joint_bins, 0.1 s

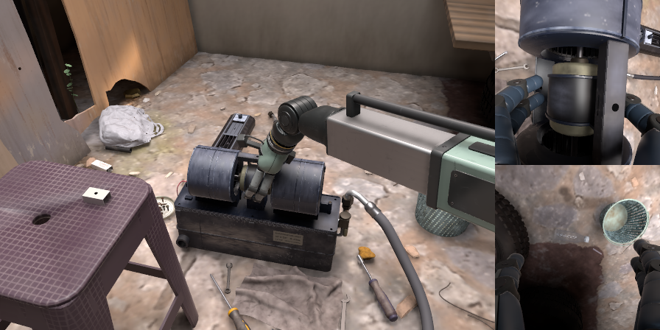R joints -25 100 255 0 -100 -65, 655 107 410, 0 0 -100, 0 100 0, 126, tips 0 -75 146, 12 74 147, -12 74 147. L joints 54 80 172 -2 -52 132, 452 740 222, 25 39 -88, 96 4 29, 81, tips 0 50 145, 12 -48 147, -12 -49 146. Torso joints 30. Camera -313 536 857, 77 23 -60, 27 -96 -1

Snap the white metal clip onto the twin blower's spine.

128 128 128 128 128 128 255 128 128 128 128 128 128 128 128 128 128 131 123 128 125 128 170 128 128 128 128 128 128 128 128 128 128
